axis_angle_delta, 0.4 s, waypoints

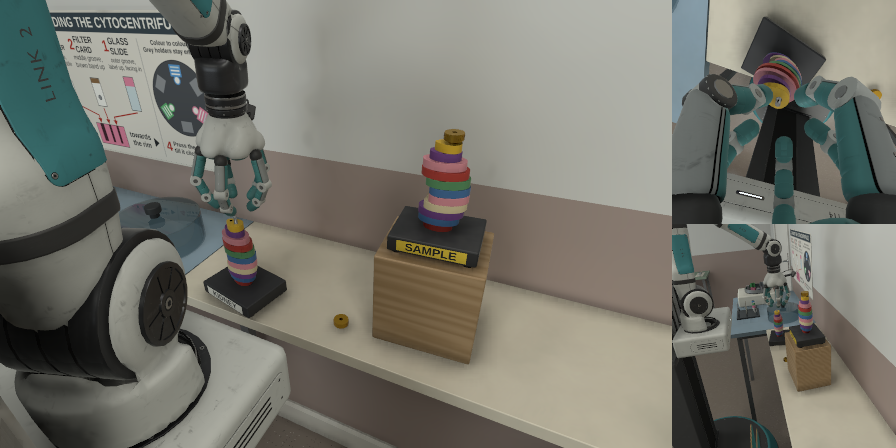R 394 138 210, 1 7 -100, -57 -82 -7, 43, tips 0 -30 147, 27 -9 146, 17 23 146, -18 25 146, -31 -10 147. Camera -78 -296 523, 76 40 -51, 45 -89 -3

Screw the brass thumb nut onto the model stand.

position: -0.2 -4.4 -0.1; rotation: -0.03 0.00 1.00 35.2; gripper: 4.4; thumb: 0.0 0.0 0.0; index: 0.1 -0.1 0.0; middle: 0.0 0.0 0.0; ring: 0.1 -0.1 0.0; little: 0.2 0.1 0.0
